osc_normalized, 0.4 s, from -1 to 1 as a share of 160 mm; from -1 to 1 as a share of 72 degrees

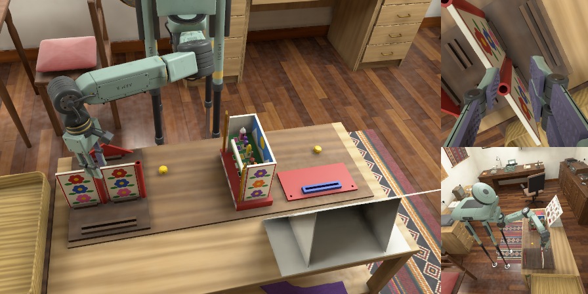R 735 -299 964, 5 10 -99, 90 -44 0, 32. Base. Camera 1439 -100 1782, -66 14 -74, 15 99 5

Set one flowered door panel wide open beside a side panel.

[-0.114, -0.279, -0.025, 0.007, 0.002, 0.348, 0.46, 0.000, 0.000, 0.000]
